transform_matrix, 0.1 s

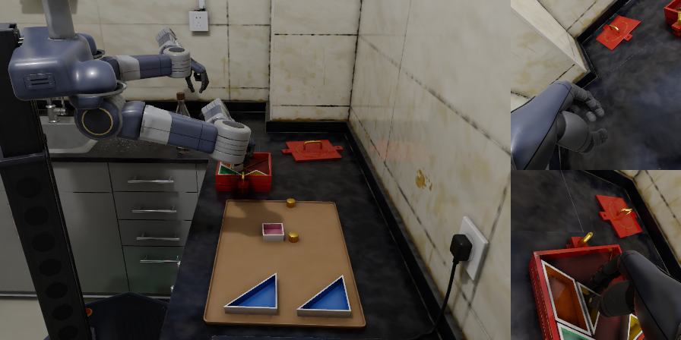R 519 25 56, -4 -3 -100, 95 31 -4, 1, tips 15 38 124, 24 55 125, 6 55 125, -10 42 56, -22 42 51. L 514 481 201, 0 0 -100, -90 43 0, 18, tips 15 -31 124, 23 -64 126, 6 -64 125, -10 -40 66, -21 -39 60. Base. Camera 26 -1188 684, 37 81 -45, 91 -41 0
right matrix: -0.309 0.950 -0.037 0.519 0.951 0.308 -0.027 0.025 -0.015 -0.043 -0.999 0.056; gripper: 0.001; thumb: 0.015 0.038 0.124; index: 0.024 0.055 0.125; middle: 0.006 0.055 0.125; ring: -0.010 0.042 0.056; little: -0.022 0.042 0.051
left matrix: -0.430 -0.903 -0.001 0.514 -0.903 0.430 -0.001 0.481 0.001 0.000 -1.000 0.201; gripper: 0.018; thumb: 0.015 -0.031 0.124; index: 0.023 -0.064 0.126; middle: 0.006 -0.064 0.125; ring: -0.010 -0.040 0.066; little: -0.021 -0.039 0.060
base: 0.000 0.000 0.000

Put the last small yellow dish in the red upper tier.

right matrix: -0.309 0.950 -0.037 0.519 0.951 0.308 -0.027 0.025 -0.015 -0.043 -0.999 0.055; gripper: 0.008; thumb: 0.015 0.035 0.123; index: 0.024 0.058 0.125; middle: 0.006 0.059 0.125; ring: -0.011 0.042 0.056
left matrix: -0.430 -0.903 -0.001 0.514 -0.903 0.430 0.000 0.481 0.000 0.001 -1.000 0.201
